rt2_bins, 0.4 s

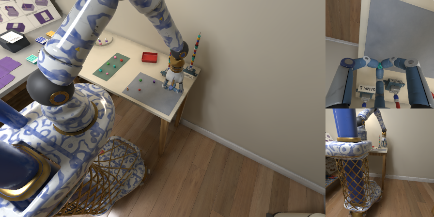R 464 -227 832, 1 0 -100, 29 96 0, 8, tips 0 -12 132, 11 6 131, -11 6 132. Base. Camera -58 -402 1479, 50 21 -84, 47 -88 6

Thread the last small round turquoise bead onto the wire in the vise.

0 147 147 184 128 129 177 255 128 128 128 128 128 128 128 128 128 128 128 128
